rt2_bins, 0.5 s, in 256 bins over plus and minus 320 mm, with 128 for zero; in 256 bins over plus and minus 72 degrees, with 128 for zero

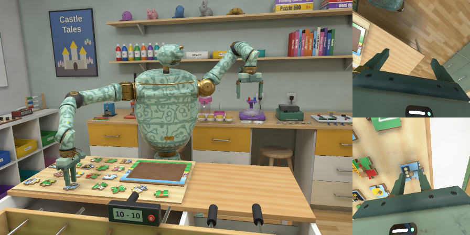R 534 -490 38, 1 0 -100, 94 -35 1, 34. L 354 415 359, 0 0 -100, 0 100 0, 110. Base. Camera 1690 -174 555, -97 14 -21, 15 99 -2

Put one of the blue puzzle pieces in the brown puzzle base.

0 128 128 125 128 128 128 176 128 128 128 128 128 128 0 128 128 128
